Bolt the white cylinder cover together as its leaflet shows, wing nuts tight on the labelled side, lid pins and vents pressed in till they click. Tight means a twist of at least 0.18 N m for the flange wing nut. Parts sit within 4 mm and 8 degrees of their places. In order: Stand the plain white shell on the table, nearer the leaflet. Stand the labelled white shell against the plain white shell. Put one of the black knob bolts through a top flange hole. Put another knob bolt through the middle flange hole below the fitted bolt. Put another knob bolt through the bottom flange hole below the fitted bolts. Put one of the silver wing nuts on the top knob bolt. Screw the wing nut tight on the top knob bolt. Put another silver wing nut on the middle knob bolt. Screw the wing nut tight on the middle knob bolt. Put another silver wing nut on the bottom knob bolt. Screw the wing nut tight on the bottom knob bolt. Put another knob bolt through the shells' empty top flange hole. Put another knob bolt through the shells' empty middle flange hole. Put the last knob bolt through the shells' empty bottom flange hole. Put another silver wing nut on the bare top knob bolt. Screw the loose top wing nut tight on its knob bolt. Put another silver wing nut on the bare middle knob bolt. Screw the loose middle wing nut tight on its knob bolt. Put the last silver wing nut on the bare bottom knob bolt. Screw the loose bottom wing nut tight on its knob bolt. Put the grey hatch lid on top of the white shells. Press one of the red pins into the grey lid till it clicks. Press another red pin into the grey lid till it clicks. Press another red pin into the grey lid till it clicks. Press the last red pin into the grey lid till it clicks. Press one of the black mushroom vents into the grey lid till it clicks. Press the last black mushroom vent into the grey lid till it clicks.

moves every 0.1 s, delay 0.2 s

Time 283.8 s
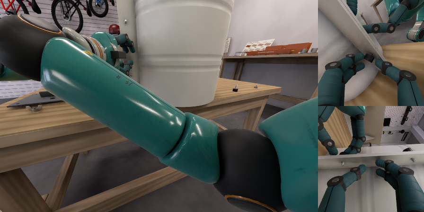C523 R476497342522498598500400498019t500481646i512517646m488518647e528533273 L470517353590527465456558431022t500518643i512477647m488479646e409501299 E498523

L501502498
Lt500516504
L502502497t500516503
Lt500516503
Ri500502501
Rt500499500i500503501m500501500
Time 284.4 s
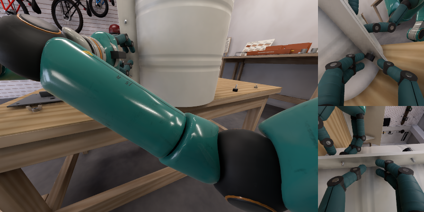C523 R476497342522498598500400498019t500481646i512517646m488518647e528533273 L469516353590527466456558431027t500522645i512478647m488479646e409501299 E498523

R499501499 L500501497t500515503
R498501495t500499500i500504501m500501500 L497501499
R496500489 L492499502
R496500483i500501500e497500495 L486496506t500497500
R496500484i500499500 L483494508t500489498
R497500489 L483495507t500488498
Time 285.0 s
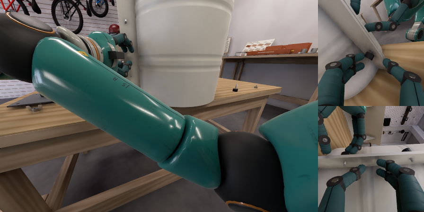C523 R475498339522498598500400498022t500480646i512520647m488519647e527534271 L468516353590527465456557431041t500536648i512478647m488479646e410500299 E498523

R499500494i500499499 L487497506
R500500498 L491498504
L496499502
hold
hold
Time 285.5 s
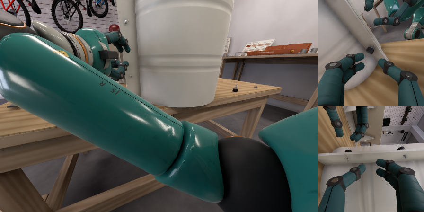C523 R474498334522498598500400498022t500480646i512519646m488519647e527534270 L460514357590526465456557431029t500524646i512478647m488479646e412494303 E498523

L500500500
B501499507
B503498521
B506496538
B508494552
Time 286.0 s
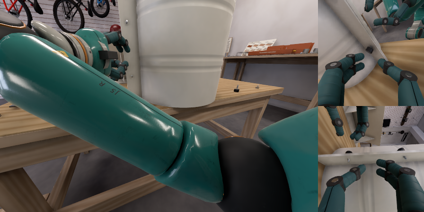C523 R474498334522498598500400498022t500480646i512519646m488519647e527534269 L459514357590527465456557431028t500524646i512478647m488479646e413493304 E498523

B509492562
B510492565
B510493565
B509494559
B507494548
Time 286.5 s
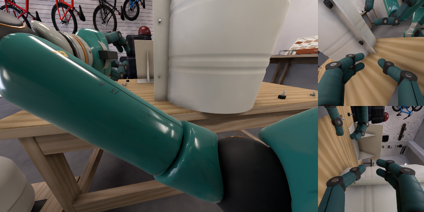C523 R474498334522498598500400498022t500480646i512519646m488519647e528534268 L459514357590527465456557431028t500524646i512478647m488479646e414493305 E498523

B505496533
B502498516
hold
hold
hold
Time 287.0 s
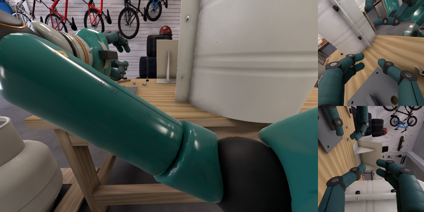C523 R474498334522498598500400498022t500480646i512519646m488519647e527534269 L459514357590527465456557431028t500524646i512478647m488479646e412493303 E498523

hold
hold
L496499495501497501500
L491498489503494502500
L486496482504490502500
L484495477504488502500
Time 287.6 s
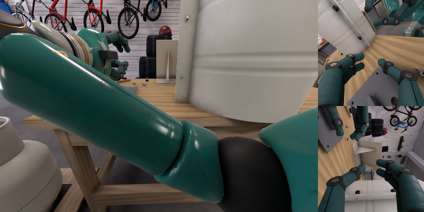C523 R474498334522498598500400498022t500480646i512519646m488519647e526534269 L459514356590528467457557431028t500524646i512478647m488479646e409495301 E498523

L483494474505487503500
L480493470506485504500
L476492465507482504500e447495435
R499500501 L476492463508482504500e450484430
R496501503498498499500 L479493464508483504500e462483433
